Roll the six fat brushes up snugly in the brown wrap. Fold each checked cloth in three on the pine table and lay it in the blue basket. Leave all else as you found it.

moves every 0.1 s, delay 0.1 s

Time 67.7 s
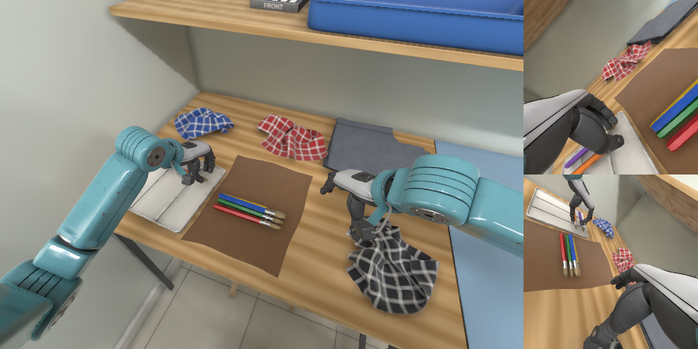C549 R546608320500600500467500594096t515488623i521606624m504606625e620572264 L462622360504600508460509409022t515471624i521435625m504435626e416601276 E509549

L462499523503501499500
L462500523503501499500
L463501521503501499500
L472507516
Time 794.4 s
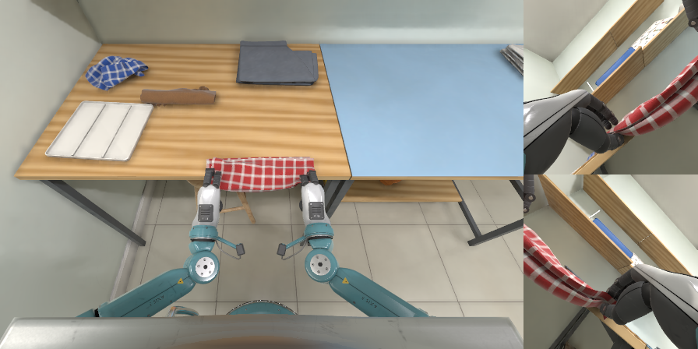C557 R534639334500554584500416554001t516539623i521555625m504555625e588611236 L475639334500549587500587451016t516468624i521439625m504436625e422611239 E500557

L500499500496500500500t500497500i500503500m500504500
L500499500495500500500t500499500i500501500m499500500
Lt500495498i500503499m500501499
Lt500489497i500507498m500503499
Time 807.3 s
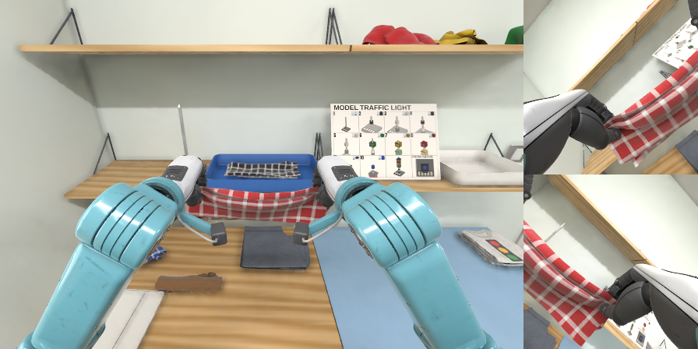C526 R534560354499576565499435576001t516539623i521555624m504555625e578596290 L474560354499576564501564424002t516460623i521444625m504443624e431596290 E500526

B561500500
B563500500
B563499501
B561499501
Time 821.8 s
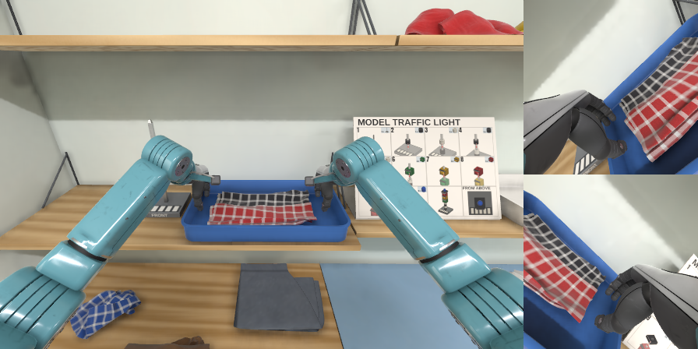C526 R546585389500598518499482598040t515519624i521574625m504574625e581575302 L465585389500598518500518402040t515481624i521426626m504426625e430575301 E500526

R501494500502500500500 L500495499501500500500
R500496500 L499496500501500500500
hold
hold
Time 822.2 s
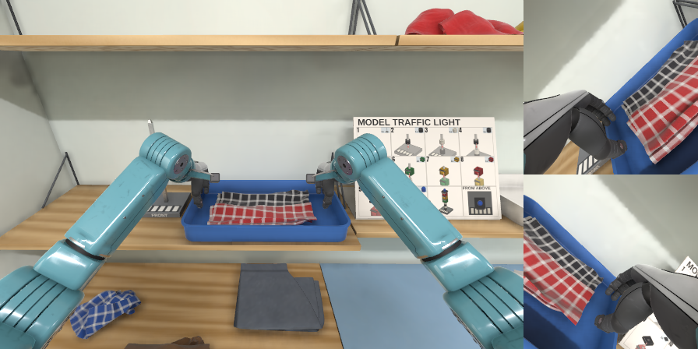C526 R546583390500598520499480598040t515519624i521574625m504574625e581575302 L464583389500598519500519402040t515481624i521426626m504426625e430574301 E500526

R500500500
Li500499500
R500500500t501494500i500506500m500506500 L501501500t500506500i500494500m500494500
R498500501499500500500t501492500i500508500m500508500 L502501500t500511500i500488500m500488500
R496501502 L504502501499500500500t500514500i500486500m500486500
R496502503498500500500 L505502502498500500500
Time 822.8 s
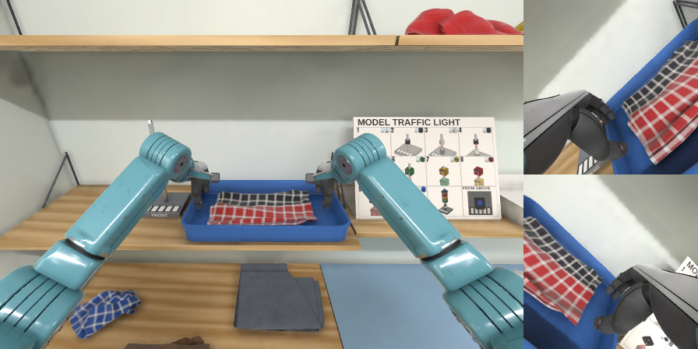C526 R545583390500598519499481598052t515514624i521580625m504580625e581574302 L465584389500598519500519402056t515488624i521418626m504418626e430574302 E500526

R496502503498501500500 L505501502497500500500
R495501503498500500500 L505501502
R495502503498500500500 L505502501498500500500
R495502504498500500500 L505502501498500500500
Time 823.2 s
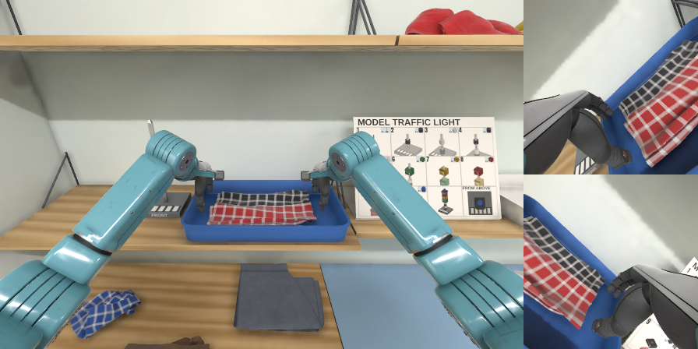C526 R543584391500599516500484599055t515512624i521582625m504582625e578572303 L467584390500599515500515401070t515496624i521411626m504411625e433572303 E500526

R495502503498500500500 L505502502498500500500
R496502503498500500500 L505503502
R496503502 L505503501499500500500
R495503502499500500500 L505503501499500500500
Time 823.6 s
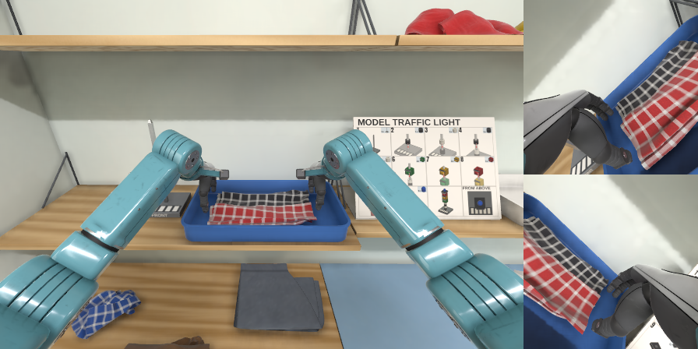C526 R541585392500599513500487599055t515512624i521582625m504582625e575571304 L469586391500599513500513401070t515496624i521411626m504411625e435571303 E500526

R495504501 L504503501499500500500
R496503502499500500500 L504503501499500500500
R496504502498500500500 L504504501499500500500
R496503502 L504504501499500500500
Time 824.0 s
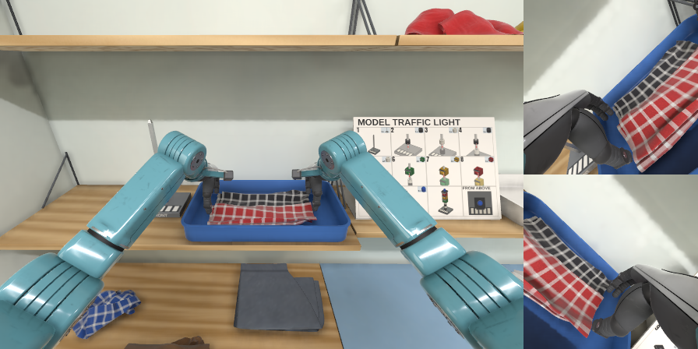C526 R540587393500599512500488599055t515512624i521582625m504582625e573570305 L471587391500599512500512401070t515496624i521411626m504411625e437571304 E500526

R496504501499500500500 L504504501499500500500
R496504501 L504504501499500500500
R496504502499500500500 L504504500
R497504502 L504504500499500500500
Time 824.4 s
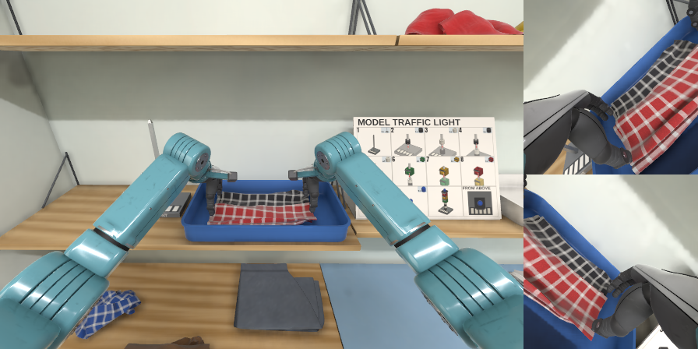C526 R538589393500600510500490600055t515512624i521582625m504582625e571569305 L473589391500600510500510400070t515496624i521411626m504411625e439571304 E500526

R497504501499500501500 L503505501
R497505501 L503505501499500500500
R497505501499500500500 L504505500
R497505501 L504505500
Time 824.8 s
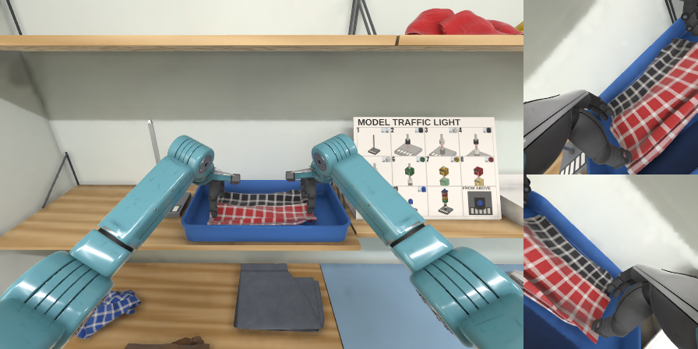C526 R537591394500600508500492600055t515512624i521582625m504582625e570569305 L474591391500600509500509400070t515496624i521411626m504411625e440571304 E500526

R496504500 L503505500
R497505500 L502505500
R498506500 L502505500
R499506500 L501505501
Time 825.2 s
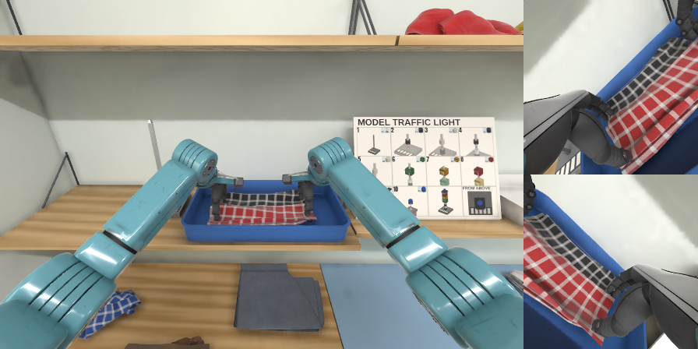C526 R535593394500600508500492600055t515512624i521582625m504582625e569570305 L476593391500600508500508400070t515496624i521411626m504411625e441572304 E500526

R499506500 L501506501
R499506500 L501506500
R499506500 L500506499
R500506500 L500505500
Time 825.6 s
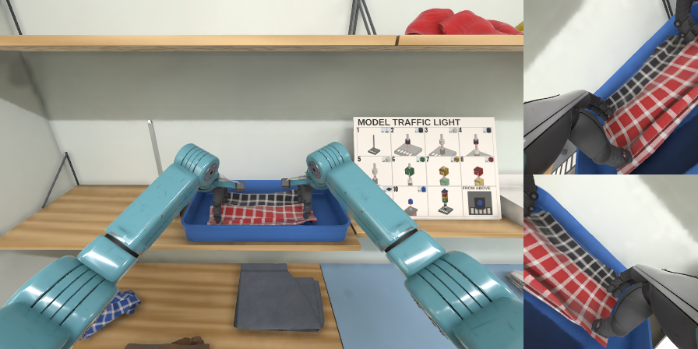C526 R535595394500600508500492600055t515512624i521582625m504582625e568571305 L476595391500600509500509400070t515496624i521411626m504411625e441573303 E500526

R500505500 L500505500
R500504500 L500504500
hold
hold
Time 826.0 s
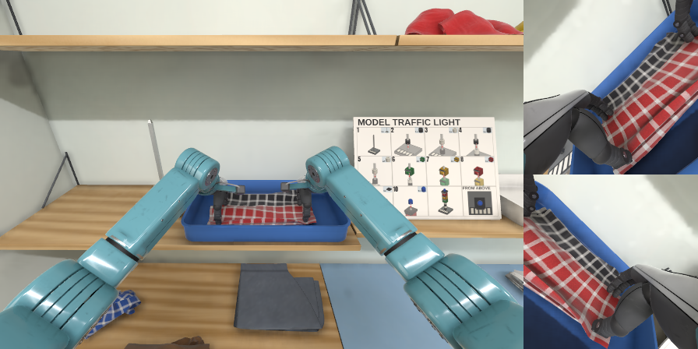C526 R535597394500600508500492600055t515511624i521582625m504582625e568572304 L476597391499600509500509400070t515496624i521411626m504411625e441574303 E500526

hold
L500501500
R500501501
R500502501 L500502500
R500502500 L500502500
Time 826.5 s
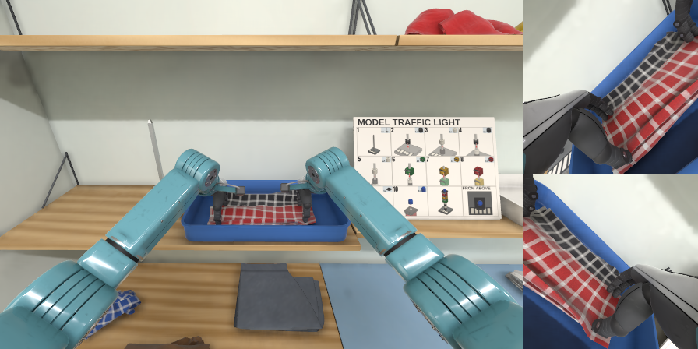C526 R535598394500600508500492600056t515511624i521582625m504582625e568572304 L476598391500600509500509400070t515496624i521411626m504411625e441574303 E500526

R500503500 L500503500
L500503501
R500503500 L500503501
L500502500
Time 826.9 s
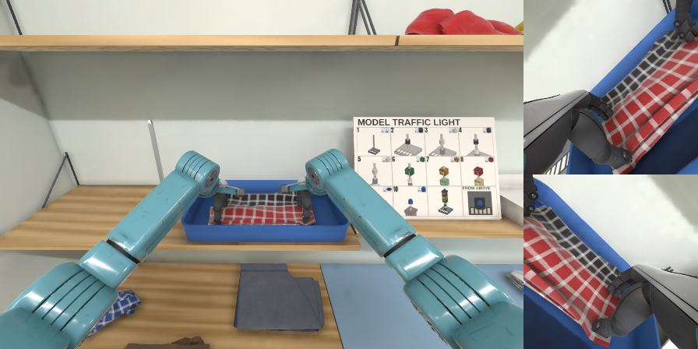C526 R535598394500600508500492600056t516511624i521582625m504582625e568572304 L476599392500600509500509400070t515496624i521411626m504411625e441574303 E500526

R500502500 L500502500
R500502500 L500503500
R500503500 L500503500
R500503501 L500503500
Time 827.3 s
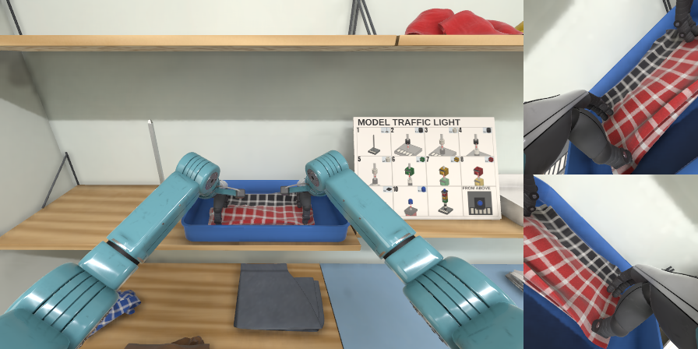C526 R535599394500600508500492600056t516511624i521582625m504582625e568573304 L476599392500600509500509400071t515496624i521410626m504410625e441575303 E500526

R500503501 L500503500
R500503500t499500500 L500503500
L500503500i500501500
hold
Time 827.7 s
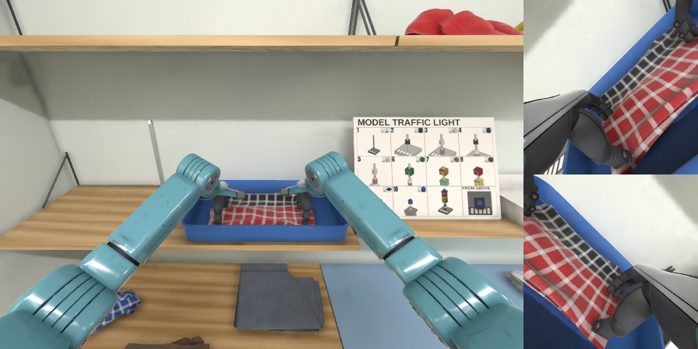C526 R535600394500600508500492600056t515511624i521582625m504582625e568573304 L476600392500600509500509400071t515496624i521410625m504410625e441575303 E500526

hold
L500503501499500500500i500502500
hold
Rt500501500 Lt500500501
hold
R500501501 L500501500
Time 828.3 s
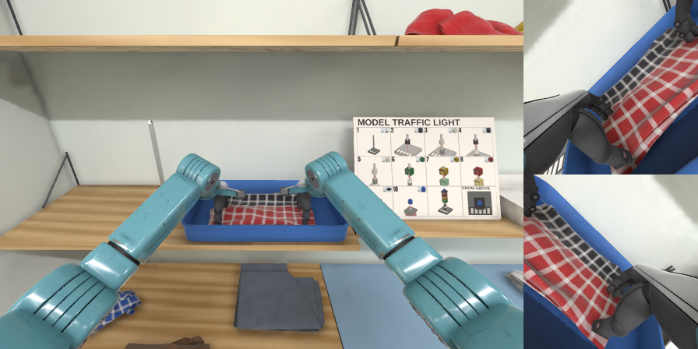C526 R535600394500600508500492600056t515511624i521582625m504582625e568573304 L476600392500600508500508400071t515496625i521410625m504410625e441575303 E500526

R500499501t499500500 L500499500
R500494501 L499495500t500499500i500503500m500501500
R500488501 L499488500t500494500i500505500m500503500
R501483499 L499483499t500488499i500508500m500504499
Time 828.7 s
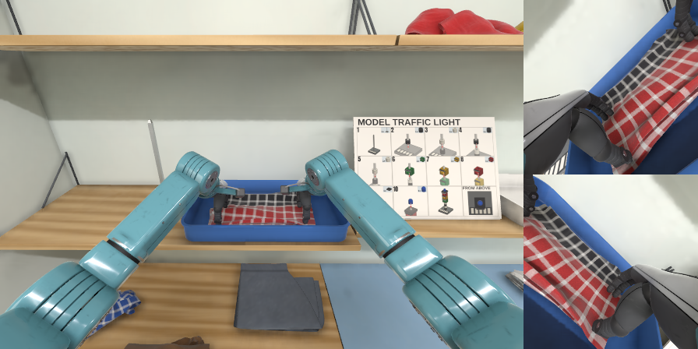C526 R535597394500600508500492600056t515511624i521582625m504582625e568572304 L476598392500600508500508400067t515494625i521413625m504411625e441574303 E500526

R502481498502500500500t501500500 L499480498501500499500t500502499i500498500m500499500
R503480497503500500500 L497480498503500499500i500495500
R504481496503500500500 L495480498504500500500
R505482495504500500500 L493481497505500500500t500503500
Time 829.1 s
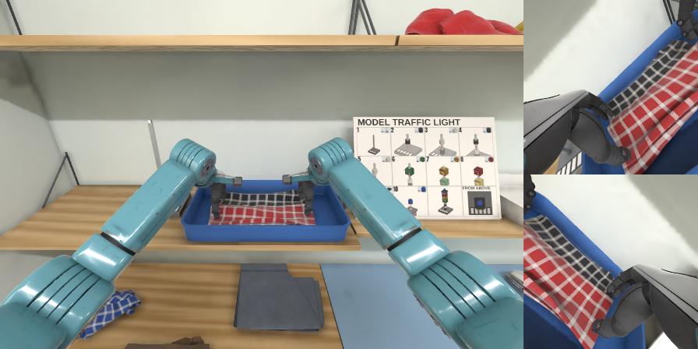C526 R536588393500599512500488599056t515511624i521582625m504582625e570570305 L474588391500599512500512401069t515495624i521411625m504411625e439572304 E500526

R506483493506500500500 L493482496506500500500
R507484492507500500500 L492484496506500500500
R507485493506500500500 L492486496506500500500
R506489494505500500500 L493488496505500500500
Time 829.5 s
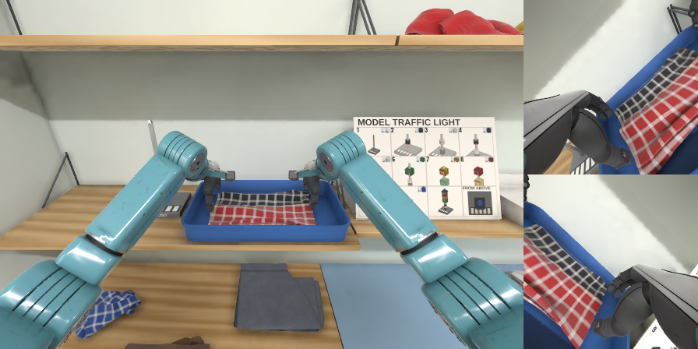C526 R539582391500598521500479598056t515511624i521582625m504582625e576573303 L471582390500598521500521402070t515496624i521411625m504411625e434574303 E500526

R503492496504500500500 L495492497504500500500
R502495497 L496495499
R501498499501500500500 L499498500501500500500
hold
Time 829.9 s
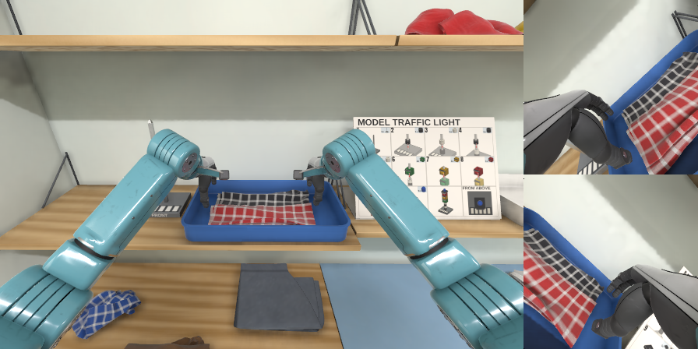C526 R540579390500597525500475597056t515511624i521582625m504582625e578574303 L470579389500597525500525403070t515496624i521411625m504411625e433574302 E500526

hold
R500500500
R500499498t500505500i500495500m500495500 L499500498t500494500i500505500m500505500
R501499494501500500500 L498499493501499500500t500488500i500511500m500511500
R502499488502500500500t500505500i500495500m500495500 L495498485503499500500t500487500i500512500m500512500
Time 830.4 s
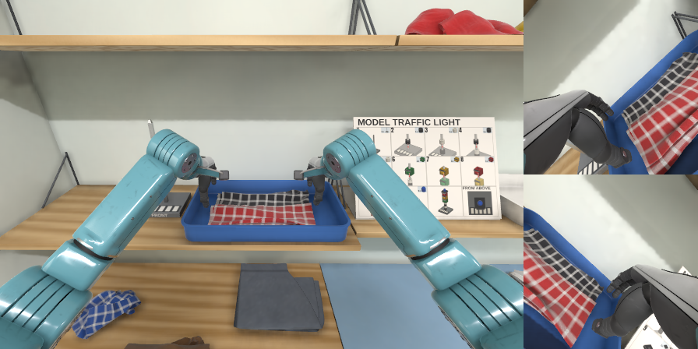C526 R540579388500597526500474597048t515515624i521578625m504578625e579575302 L469579387500597526501526403055t515488624i521418625m504418626e432575301 E500526

R504497482503500500500t500504500i500496500m500496500 L493496477504499500500t500499500i500501500m500501500
R505495477504500500500t500501500i500499500m500499500 L490495470505498501500t500495500i500503500m500501500
R505495472504500500500t500506499i500496499m500498499 L489494465506497501500t500498500i500504500m500505500e477514486
R506496470505500500500t500499500i500499500m500499500 L488495463506497500500t500496500m500505500
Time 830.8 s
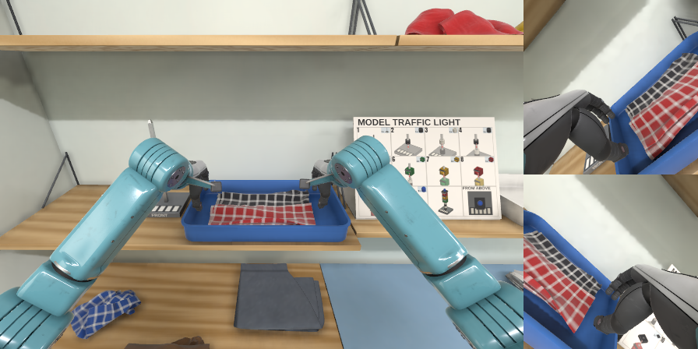C526 R542578379500595531500469595042t516518624i521575625m504576625e584581298 L466577376499594533503533406047t515484624i521422625m504421626e424582296 E500526

R506496470505500500500t500504500i500496500m500497500e519511487 L486497463506497500500t500499500i500501500m500501500
R506497470504500500500t500500501i500501500m500499500 L484500464505496500500t500493499i500504499m500501499
R506499470504500500500i500501500 L481503466504495501500t500501500i500501500m500501500
R506501470504500500500m500501500 L479506467503494501500t500496500i500504500m500503500
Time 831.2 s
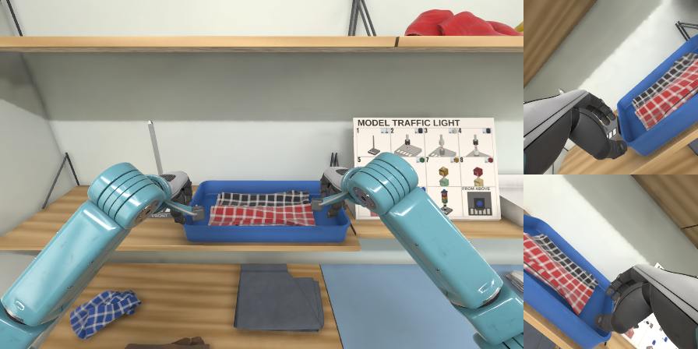C526 R545577367500592538500462592039t516520625i521574625m504574625e592586292 L459577361496591541508541409039t515480624i521426625m504424625e414589288 E500526

R505504470503500500500 L477508468503493501500t500501500i500499500m500501500
R505506470503500500500 L477509469503493500500i500499500
R505507471503500499500 L476510469503493500500t500501500
R506508471502500499500 L476511471502493501500
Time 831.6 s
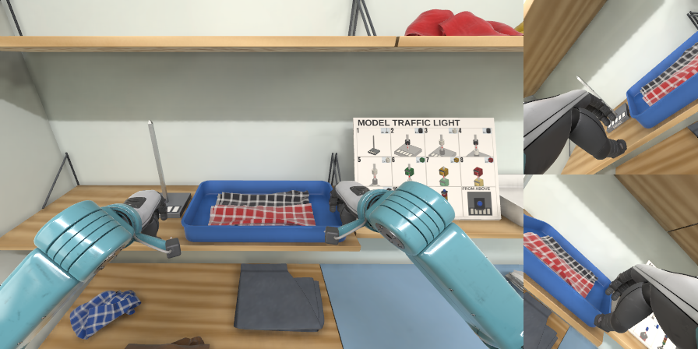C526 R547578354500590543500457590040t515520625i521574625m504574625e598592285 L449581347492589545517546413040t515480624i521426625m504426625e406594278 E500526

R505509471502500500500 L476513476502493501500
R506510472502500500500 L475517482501493501500
R506512474502500500500 L474522489501493501500e478502471
R507515479502500500500e517507478 L473525495500494500500e479500470
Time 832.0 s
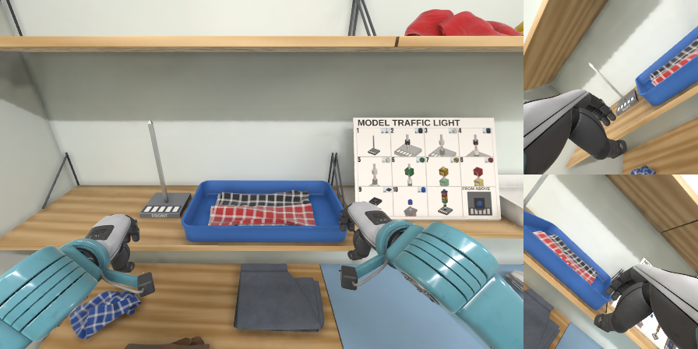C526 R549583342500588547500453588040t515520625i521574625m504574625e604597277 L438588339486588546525548416040t515480624i521426625m504426625e397596266 E500526

R508519484 L472527499500494500500
R509521488 L473526500500494500500
R509522492500500500500 L476525500500495500500
R508519495 L481520500500496500500
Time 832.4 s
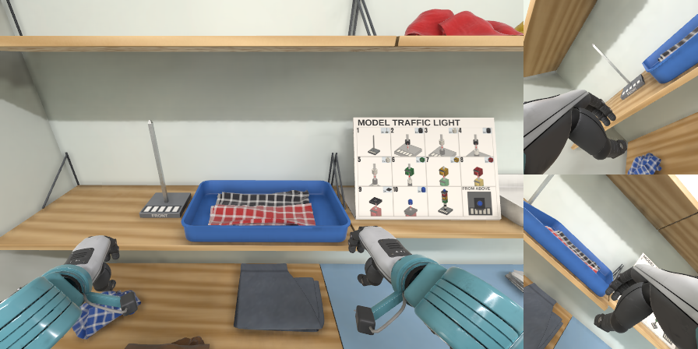C526 R553591336500588548500452588040t515520625i521574625m504574625e611599266 L427599339483588545532548418040t515480624i521426625m504425625e390596253 E500526

R506515497 L486515500500496500500
R504509499 L491509501
hold
hold
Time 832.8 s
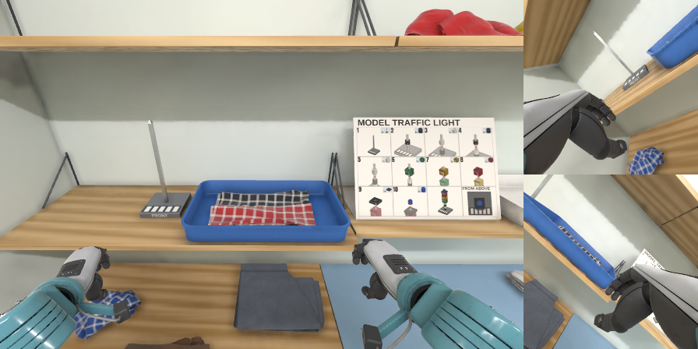C526 R555595336500588548499452588040t515520625i521574625m504574625e613600262 L422603339481588544535548419040t515480624i521426625m504425625e389596250 E500526

R500500500
hold
R500501500 L501501500
R500504500e497508499 L500504500e503508500
R500509500e494517498 L500509500e506518499
R500514500e492523498 L500515500e508525498
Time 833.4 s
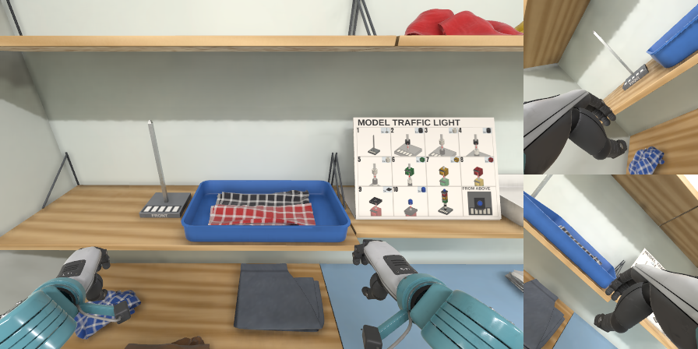C526 R555595335500588548500452588040t515520625i521574625m504574625e612601261 L423603339481588544535548419040t515480624i521426625m504425625e390598249 E500526

R500518501e493526499 L500518500e509529498
R500524501e495527498 L500522500e509531498
R500530501499500500500e498526497 L500527500e509533496
R500531502e500524498 L499527500e509532496
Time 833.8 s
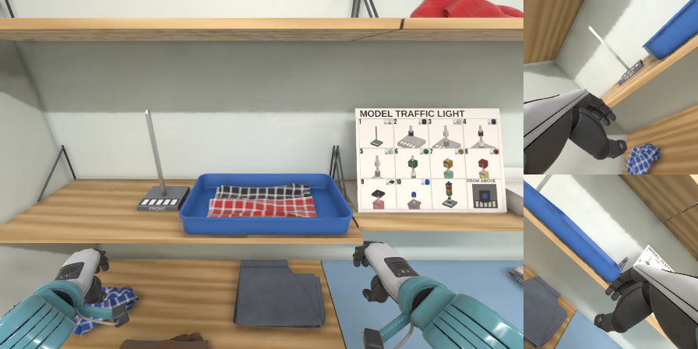C526 R555597334500588547500453588040t515520625i521574625m504574625e610605259 L423604337481588544535548419040t515480624i521426625m504425625e394603246 E500526

R500528502499500500500e500523501 L500524500499500500500e507530499
R500527502498500500500e499523501 L500522500e506528500
R500525502e499522502 L500521500e505526500
R500525502e500522502 L500521500e505526500
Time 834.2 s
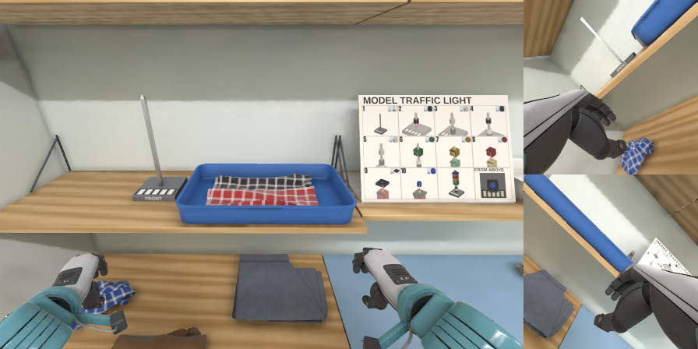C526 R555600333500589545499455589040t515520625i521574625m504574625e610606257 L423605336482588543535547419040t515480624i521426625m504425625e396606244 E500526

R500526502499500500500e500523502 L500522500e505527500
R500528502498500500500e500523502 L500523500e506528499
R500527502e500523503 L500521501e505526500
R500526502499500500500e500523502 L500521500e505526501
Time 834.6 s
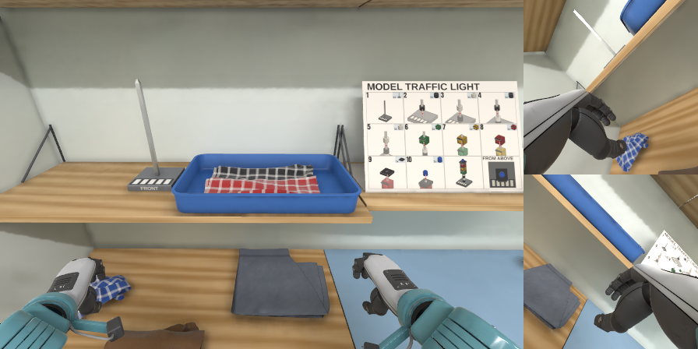C526 R555602331500590544500456590040t515520625i521574625m504574625e610605255 L423605333482588543535547419040t515480624i521426625m504425625e399607241 E500526

R500527502498500500500e499523502 L500522500e505527500
R500528502e499523502 L500522500e506527499
R500526503498500500500e500523503 L500520500e505526501
R500528503498500500500e500523502 L500522500e506527500
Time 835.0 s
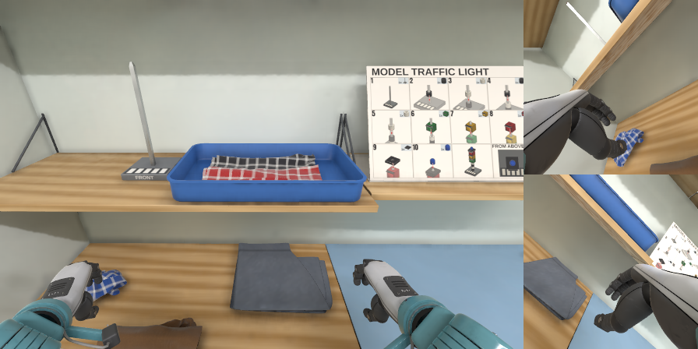C526 R555604330500591542500458591040t515520625i521574625m504574625e610607253 L423605331482588543535547419040t515480624i521426625m504425625e401611238 E500526

R500528503498500500500e500523502 L500522500e506527500
R500529502498500500500e500523502 L500521500e506527500
R500528502498500500500e500523503 L500522500e505526501
R500529502498500500500e500524503 L499525502499499500500e503525502
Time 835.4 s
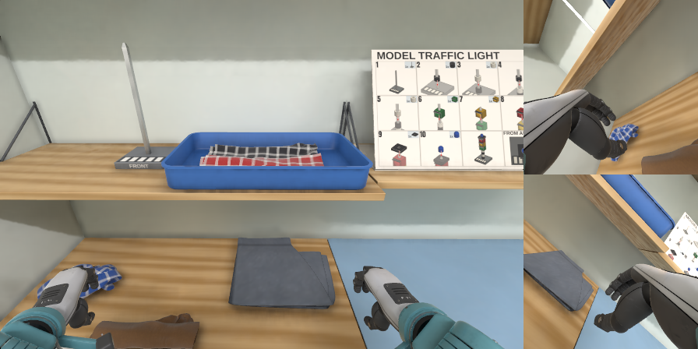C526 R555607327500592538500462592040t515520625i521574625m504574625e610606251 L423605327481588543535547419040t515480624i521426625m504425625e403611235 E500526

R500530503498500500500e499524502 L500529503498500500500e502524502
R500529503498500500500e499523503 L500529503498500500500e501522502
R500524502498500500500e500522505 L500525502498500500500e499521504
R500518501e500520507 L500518501e498519507
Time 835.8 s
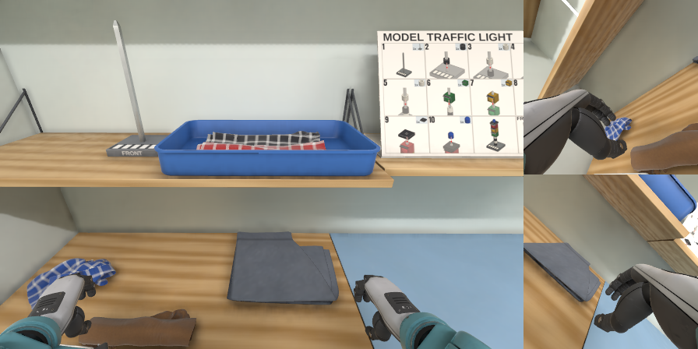C526 R555610325500593536500464593040t515520625i521574625m504574625e610608249 L422607324481589541535545418040t515480624i521426625m504425625e404613232 E500526

R500511501499500500500e499513505 L500511501499500500500e499512505
hold
hold
hold
